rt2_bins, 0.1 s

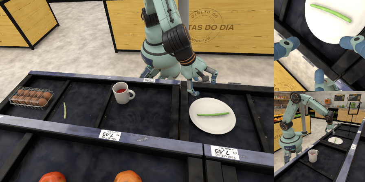R 117 535 165, -40 29 -87, 59 -64 -49, 70, tips 0 -43 146, 38 22 146, -37 22 145. Camera 553 787 657, -30 -59 -74, -83 55 -10

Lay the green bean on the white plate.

1 128 128 128 128 128 128 129 128 128 128 128 128 128 128 128 128
